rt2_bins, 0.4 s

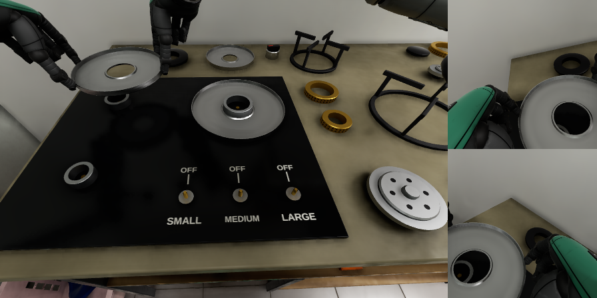R 635 119 93, -11 31 -94, 95 30 -1, 43, tips 8 8 124, 12 88 124, 6 44 73, -10 40 64, -22 39 58. L 588 262 94, 10 -33 -94, -95 -32 1, 44, tips 8 -7 124, 12 -89 125, 6 -44 72, -10 -40 65, -21 -39 59. Base. Camera 241 0 283, 63 -2 -77, -2 -100 1

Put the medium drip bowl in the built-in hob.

0 128 128 128 128 128 128 182 128 128 128 128 128 128 128 128 128 128 128 128 128 128 128 128 128 128 128 128 128 179 128 128 128 128 128 128 128 128 128 128 128 128 128 128 128 128 150 128
